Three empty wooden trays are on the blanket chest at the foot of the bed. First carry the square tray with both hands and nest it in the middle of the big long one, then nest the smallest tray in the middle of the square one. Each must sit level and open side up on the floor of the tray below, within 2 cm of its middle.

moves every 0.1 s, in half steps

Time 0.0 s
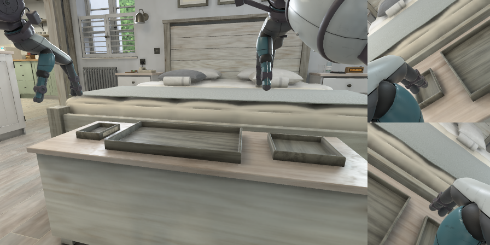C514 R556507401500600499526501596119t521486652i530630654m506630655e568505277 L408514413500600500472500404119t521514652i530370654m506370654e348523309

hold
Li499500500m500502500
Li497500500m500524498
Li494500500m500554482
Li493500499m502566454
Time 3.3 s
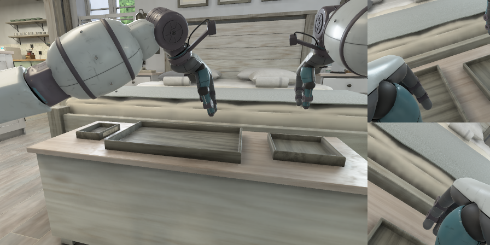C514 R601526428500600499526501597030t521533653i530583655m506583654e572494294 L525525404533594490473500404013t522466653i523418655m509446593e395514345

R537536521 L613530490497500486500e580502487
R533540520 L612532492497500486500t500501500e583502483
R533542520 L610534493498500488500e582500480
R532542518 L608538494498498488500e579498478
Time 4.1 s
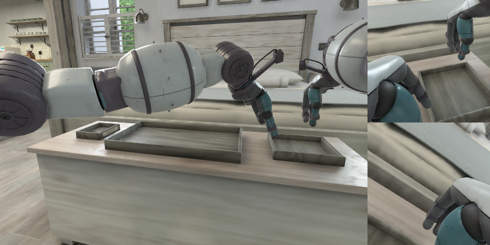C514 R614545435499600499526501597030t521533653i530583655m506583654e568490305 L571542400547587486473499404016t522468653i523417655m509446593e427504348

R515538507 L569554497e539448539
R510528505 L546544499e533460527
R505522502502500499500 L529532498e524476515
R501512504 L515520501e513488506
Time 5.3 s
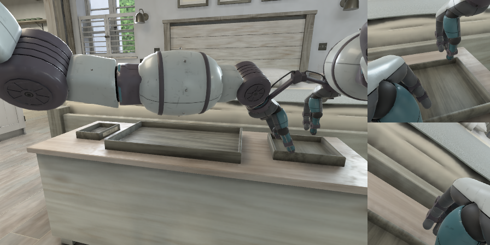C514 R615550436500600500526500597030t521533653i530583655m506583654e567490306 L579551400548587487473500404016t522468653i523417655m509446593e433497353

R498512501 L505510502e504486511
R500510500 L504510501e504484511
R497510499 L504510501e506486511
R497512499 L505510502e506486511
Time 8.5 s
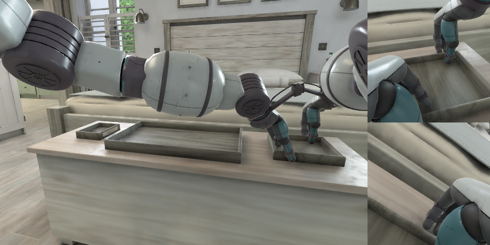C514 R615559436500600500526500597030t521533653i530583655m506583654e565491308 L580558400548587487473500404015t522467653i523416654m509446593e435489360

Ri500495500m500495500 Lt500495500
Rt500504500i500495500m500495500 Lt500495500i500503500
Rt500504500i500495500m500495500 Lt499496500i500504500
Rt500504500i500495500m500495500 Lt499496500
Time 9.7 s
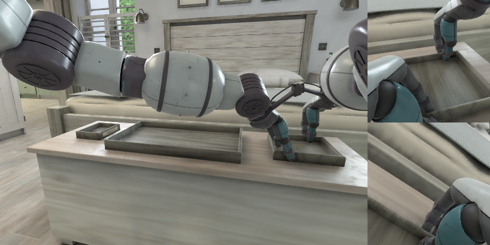C514 R615559436500600500526500597008t522547653i530576654m506575654e565491308 L580558400548587487473500404000t521458653i524430655m509446593e435489360

Rt499504500 Li500505500
Rt500501499 Lt500498500i500502499
Rt501512495i500492497m500496498 Lt501486496i502513494m500500497
Rt503523490i500485495m500492497 Lt503475491i505524489m500501496
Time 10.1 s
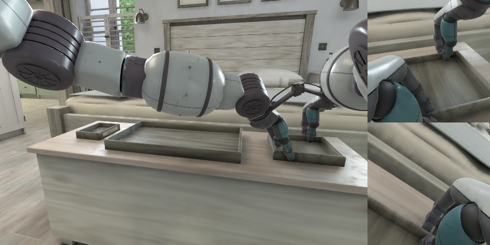C514 R615559436500600500526500597005t522549652i530574653m506575654e565491308 L580558401548587487474500404000t521456653i525432654m509446591e435489360

Rt503529487i499482493m500490495 Lt504470488i506529486
R501490502i499483494m501490496 L500490500m500500496e498488511
R501476502t503527488 L500476500t503472489m500500496e496472525
R497454503 L498454501m500500496e490464533
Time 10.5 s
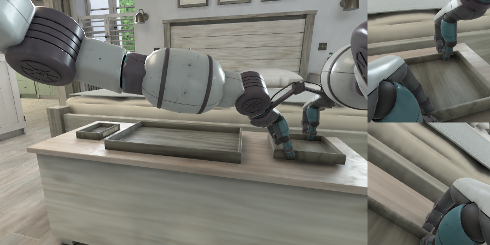C514 R615557436500600500526500597003t522550652i529573653m506574654e565491307 L580556401548587487474500403000t521455652i525432654m509446586e435486361

R492434501 L492434501m500500496e482466532
R468426507m500491496 L467428508e455486529
R441432514 L440434515m500500496e428494532
R412456522 L412458522e406500535
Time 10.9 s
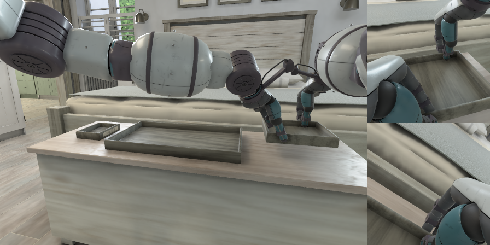C514 R607544438500600500526500597003t522550652i529573654m506574654e566491305 L572543403548587487474500403000t521454652i525432654m509446582e427483367

R401478526 L401478526m500499497e399498533
R393496527 L395496527e395500527
R392498530 L393498527e395498522
R391498528 L393498527e396494518
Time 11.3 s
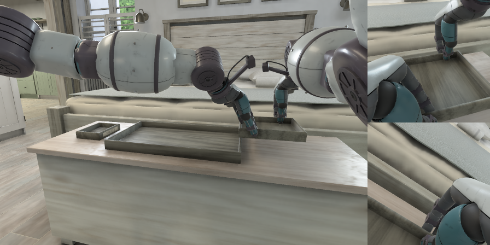C514 R586543443500600500526500596003t522550652i529573654m506573654e560496306 L551542408548587487474500403000t521454652i525432654m509445580e406483373

R391496528 L393498527e397492515
R393498527 L394498525e398488511
R393500527 L394498525e399486508
R393498527 L395498527e401482503
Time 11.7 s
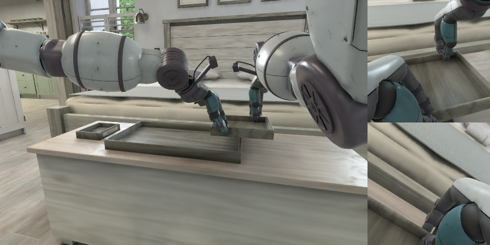C514 R565543449500600500526500596003t521550652i529573654m506574654e551500309 L530542413548587487474500403000t521454652i525432654m509445580e386481375

R393496527 L393498527e403482500
R393496527 L393498527e403478496
R393498527 L393498527e405476495
R393498527 L392498525e406472493
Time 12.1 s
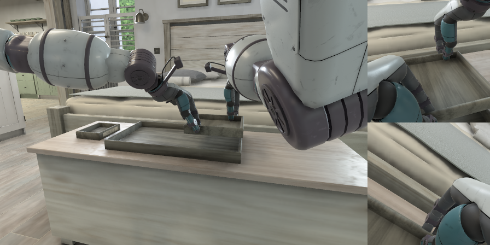C514 R541543455500600500526500596003t521550652i529573654m506573654e539503316 L506542419548587487474500403000t521454652i525432654m509445580e362476374

R393496527e455502529 L394498525e409472490
R393496527e472490529 L395496527e412468486
R397496526e470486530 L397498526e416468485
R407500524e461492529 L406500523e426470484
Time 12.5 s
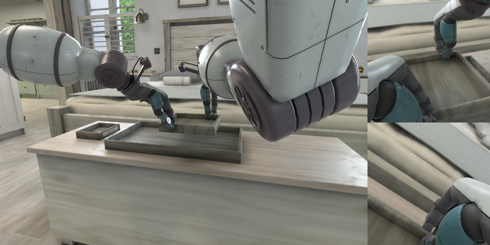C514 R523543459500600500526500596003t521550652i529573653m506574654e534502320 L488542424548587487474500403000t521454652i525432654m509445580e349472371

R420506520e456498524 L420506520e442476485
R447512512 L445512513e462486490
R470518506 L470518506
R490514501 L490514501500502500500
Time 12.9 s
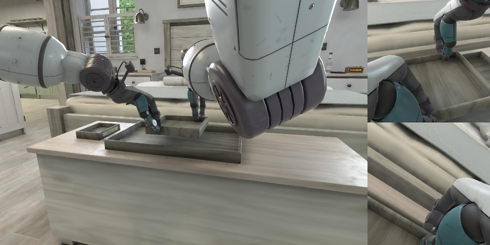C514 R513546462500600500526500596003t521550652i529573654m506574654e527502323 L478545426548587487474500404000t521454652i525432654m509445580e340469369

R498506501
L498498501
R500496500 L499498498
R500496500
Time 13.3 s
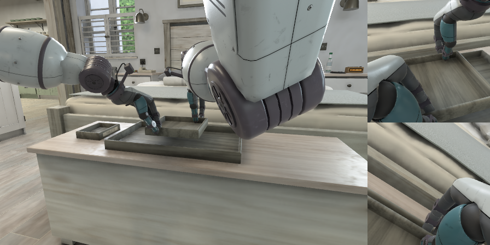C514 R513547462500600500526500596003t521550652i529573654m506574654e527502323 L478545426548587487473500404000t521454652i525432654m509445580e340470368

R500500500 L499502498
R501510497 L499510498
R501518497500502500500 L499518498500502500500
R501526497 L499526498
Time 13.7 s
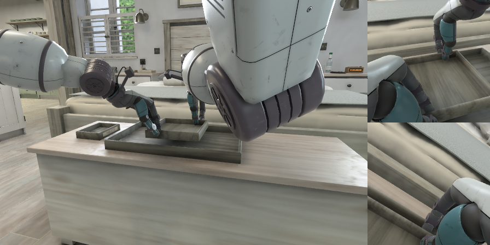C514 R513549462500600500527500596003t521550652i529573654m506574654e526503323 L478548426548587486473500404000t521454652i525432654m509445580e340471368

R501526497500502500500 L497526499500502500500
R501524497 L497524499500502500500
R500518500 L499520498
R500516500 L499518498t504472488i505528487m500499499
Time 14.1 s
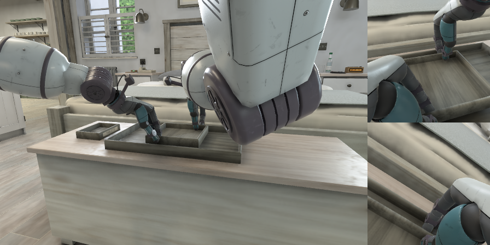C514 R513555461500600500527500596003t521550652i529573654m506574654e525504322 L478554426548587486472500404000t521454652i525432654m509445580e342473367

R500512500 L499514498
R500508500 L500508500
R500504500 L502504499
hold
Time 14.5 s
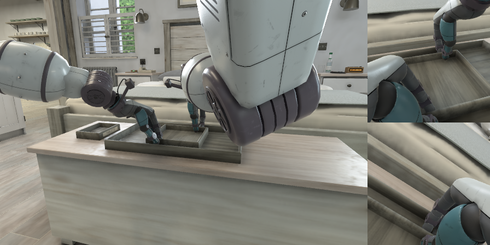C514 R513556461500600500527500596003t521550652i529573654m506574654e525504322 L478556426548587486472500404000t522454652i526431655m509444579e342475367

hold
R500500500t504524490i500485494m500492496 Lt503475490i504526488
R500502500t502511497i500493498m500496499 Lt501488496i501512495
R500500500t500499500i499500500m501500500 L500498500t501500500i501500500
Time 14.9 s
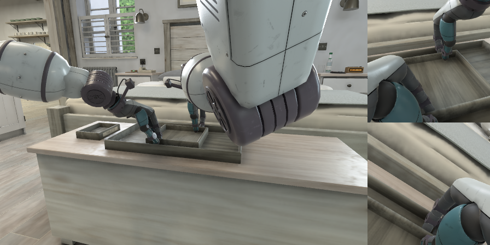C514 R513556461500600500527500596004t521549653i529573654m506574654e525504322 L478556426548587486472500404000t522455652i525431655m509444579e342475367

R500498500i500501500m500501500 L499494498t501501500i501499500
R500488500i500501500 L500484500e496486506
R499474498t500500499i500501500m500501500 L500470500t500501500i500500499e494478508
R500456500t500499500i500502500m500502500 L497450503500498500500t500502500i500499500e489470510
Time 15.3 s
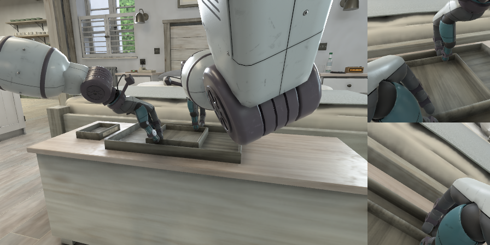C514 R513553461500600500527500596008t521548652i529575654m506576654e525504322 L478551426548587486472500404000t522457653i526430654m509444579e342473367

R497444499500496500500t500493500i500506500m500506500 L493434505499496503500t500505500i500494500m500501502
R487434498500488500500t500487501i500510500m500509500 L476422517496486506500t499509500i498490500m500501507
R474430499503478501500t500488500 L460422531494476506500t500509500i498490500m500500507
R460440499503470501500t500492500i501504500m500503500 L444440541491468510500i498493500m500500507e478468504
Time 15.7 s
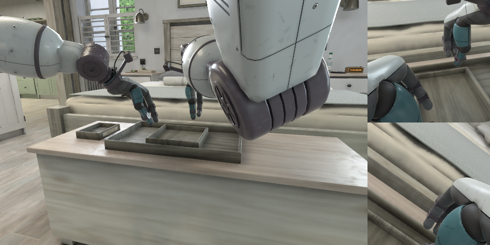C514 R510540461500600502517498598029t521536653i529585654m506584654e528502323 L473537430547588489484497401013t522466653i524419655m509445585e337466369

R453458498503464501500t500496500i501500500 L438464547491464512500m500500503e485472505
R444476498501462502500i501498501 L437486550489462512500m500500503e494480506
R442486497501462504500 L436496552489462512500m500500503e498488505
R435490497503462503500m500499500 L434498553489462512500e502490506
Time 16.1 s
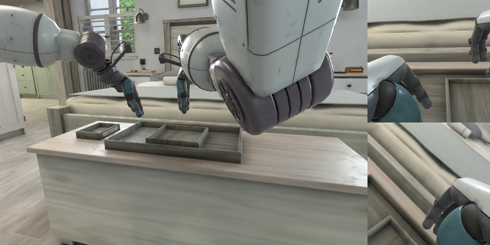C514 R498535461499600503492497600030t521533653i530583655m506584654e529500324 L460534440542590494510489401016t522467653i523417655m509445590e335462369

R435496495503460503500 L432500554489462512500m500500503e505490507
R435500497503460503500 L431502552489460512500e507490508
R435502497501460504500 L434500553492460513500m500500502e512492511
R433502496501460504500 L436500552492462513500e515492512
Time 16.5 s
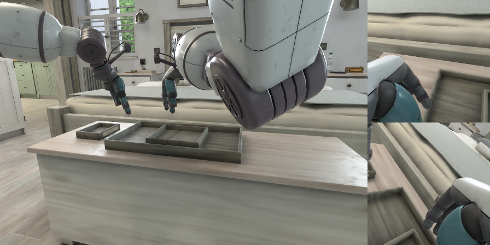C514 R485535460497600504465495593030t521533653i530583655m506583654e528499326 L446534451536593498537484408016t522467653i523417655m509445592e336460371

R431500497503460503500 L438500552489464512500e517492513
R432500499503460503500 L439500549489464512500e520492514
R432502499503458503500 L440500547491464512500e522494515
R434502498503458503500 L444500545491466512500e524494515
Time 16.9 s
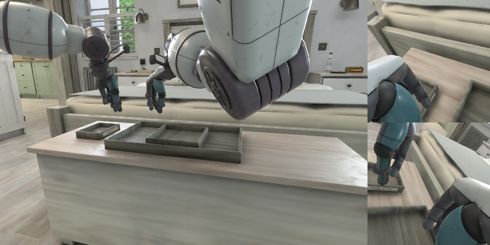C514 R471535459494600505440492579030t521533653i530583655m506583654e525496330 L434534461530595500559481421016t522467653i523417655m509445592e339459373

R433502496503460503500 L444500545491468512500e527494516
R431500497501460504500 L448500544493468511500e529494515
R431500497501460502500 L449502541493470511500e529494515
R434500498503460501500 L452502538493472511500
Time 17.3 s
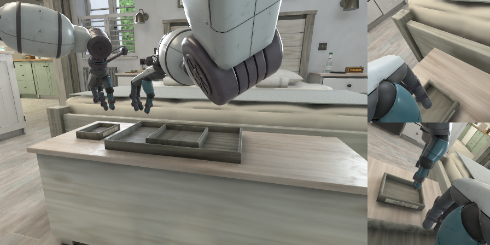C514 R458535459492600505420490560030t521533653i530583655m506583654e518492335 L423534469524597500575482437016t522467653i523417655m509445592e344457376

R434500498503458501500 L454502538493474511500
R429502497503458503500e456462539 L456504537493474509500
R425498497503460503500e465450544 L454506538493472509500
R409504496501468502500e466444542 L449512541493470511500
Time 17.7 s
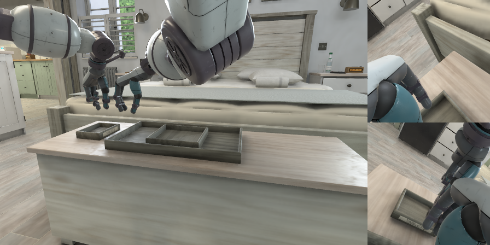C514 R443535458489599504407488534030t521533653i530583655m506583654e510485343 L413535476518598498587483453016t522467653i523417655m509445592e350457379

R397506496501476502500e460442542 L444518545493468511500
R390518494e455452535 L446530545493470511500
R397530496500496500500e454462527 L456540537494476508500
R425546497e456472520 L474546522498486505500
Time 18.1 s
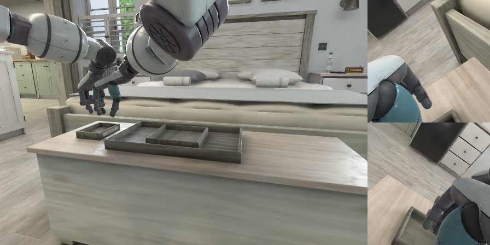C514 R422539457489599504404488527030t521533653i530583655m506583654e501474350 L403541485513599496595486471016t522467653i523417655m509445592e362458382

R453554498e462482511 L489546510499492504500
R480550498e474492505 L497536503
R493536498e482498502 L502524499
R502520499
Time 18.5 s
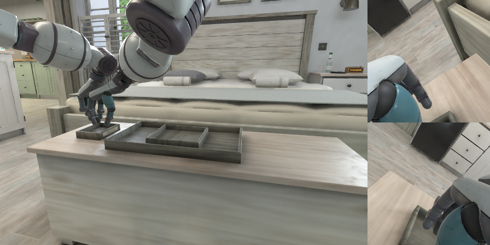C514 R418548456488599503404488527030t521533653i530583655m506583654e495472352 L402548485512599496596487474016t522467653i523417655m509445592e367461382

L502504499
hold
hold
hold
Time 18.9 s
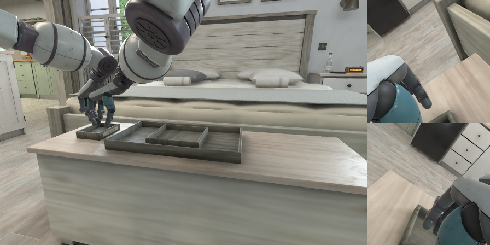C514 R418549456488599504404488527030t521533653i530583655m506583654e495472352 L402548485512599496596488473016t522467653i523417655m509445592e367461382

R500502500 L500502500
R500506500 L500506500
R501510497e503496501 L500510500
R503512497e505496502 L500512500
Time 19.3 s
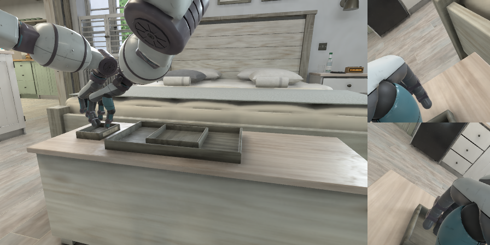C514 R418550456488599504404488527030t521533653i530583655m506583654e494472352 L402549485512599496596488473016t522467653i523417655m509445592e367461382

R506512498e507496502 L499512498
R502512495e504498501 L499512498
R501512497e504498501 L497512499
R503510497e503498501 L500510500
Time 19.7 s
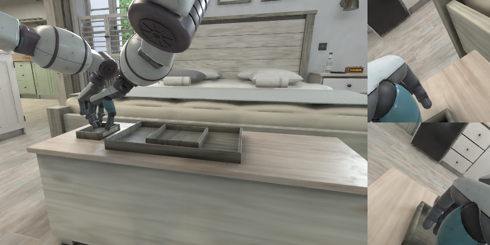C514 R419552456488599504405488527030t521533653i530583655m506583654e496471352 L402552485512599496596488473016t522467653i523417655m509445592e368462382

R501512497e501498502 L499512498
R502510499e496496501 L500510500
R500512500e492496503 L500512500
R500510500e492496503 L501510502
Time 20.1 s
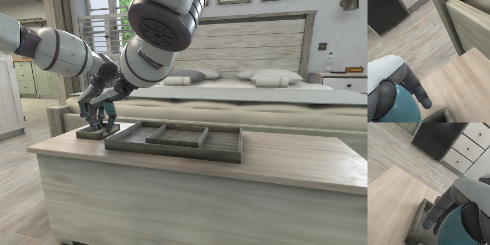C514 R419555455488599504404488527030t521533653i530583655m506583654e495471352 L402554485512599496596488473016t522467653i523417655m509445592e369463382

R500512500e492498501 L500512500
R500512500 L500510500
R499512498 L502512499
R500510500 L500512500
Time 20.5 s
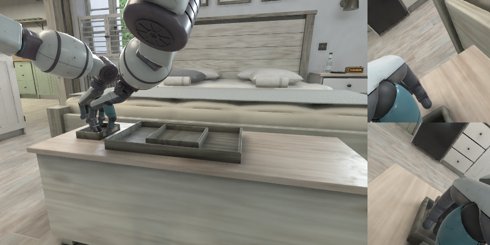C514 R419557455488599504404488527030t521533653i530583655m506583654e493471353 L402556485512599496596488473016t522467653i523417655m509445592e370464382

R503512501 L500512500
R500512500 L500512500
R500512500 L500512500
R500512500 L500512500
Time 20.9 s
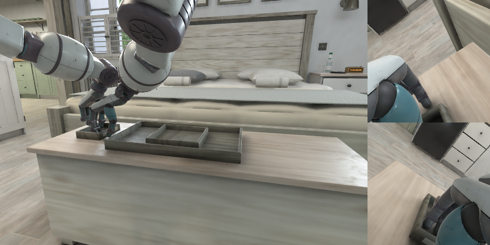C514 R419559455488599504404487527030t521533653i530583655m506583654e491471352 L402559485512599496596488473016t522467653i523417655m509445592e371466381

R498510501 L500510500
R500500500 L500500500t500500501
hold
Lt499501501
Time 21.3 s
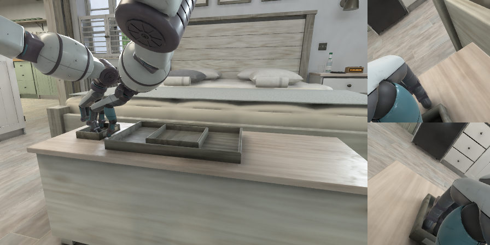C514 R419559455488599504404487527030t521533653i530583655m506583654e490471352 L402558485512599497596488473016t521467653i523417655m509445592e372466381

hold
hold
hold
hold
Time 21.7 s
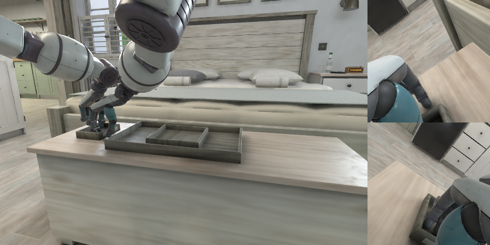C514 R419559455488599504404488527030t521533653i530583655m506583654e490471352 L402558485512599497596488473016t521467654i523417655m509445592e372466381

R500504500 L499502498
R500508500
R500500500i499501499 L500500500
hold
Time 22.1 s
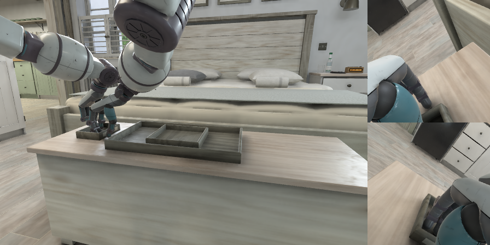C514 R419559455488599504405487527030t521533653i530583654m506583654e490471352 L402558485512599497596488473016t521467654i523417655m509445592e371466381

hold
Lt500500499
Ri500500501
hold
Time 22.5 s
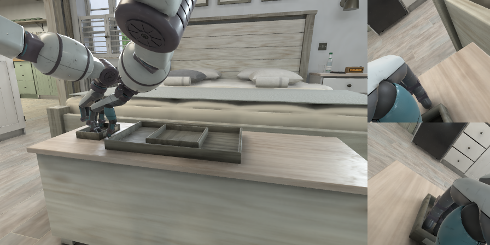C514 R419559455488599504404488527030t521533653i529584655m506583654e490471352 L402558485512599497596488473016t521467653i523417655m509445592e372466381

Rt500499500i501501500m500501500 Li499499500
Rt500503501i501498500m500497501 Lt501497500i500502500
Rt500504500i500495500m500496500 Li500504500
Ri500496500m500495500
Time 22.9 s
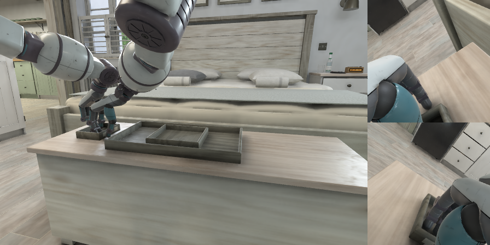C514 R419559455488599504404488527025t521536653i530581655m506580654e490471352 L402558485512599497596488473012t522465653i523419655m509445592e372466381

Rt500505500i500495500m500495500 Lt500497500i500504500
Ri500495500m500495500 Li501504500
Rt500504500i500495500m500495500 Li501504500
Rt500504500i500494500m500495500 Lt500497500i501504500
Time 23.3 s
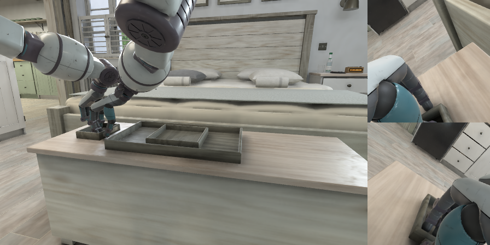C514 R419559455488599504405487527015t521540653i530576655m506574654e490471352 L402558485512599497596488473008t522463653i524424655m509445592e372466381

Rt500505500i500494500m500495500 Li500504500
Ri500493500m500495500 Lt500497500i500504500
Rt500505500i500492499m500495500 Lt500497500i500504500
R502504499t500500499i500492499m500500499 Li501504500
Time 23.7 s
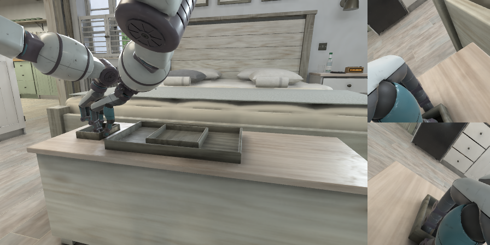C514 R419559455488599504405487527006t521544654i530570655m506570655e490471352 L402558485512599497596488473002t522459653i524428655m509445592e372466381

Rt501507498i500494498m500497498 Lt500497501i500499500
Rt502519493i499488495m500493496 Lt500497501
Rt503530488i499482491m501489495 Lt500496500
Rt504531487i499480491m501489495 Lt500494500
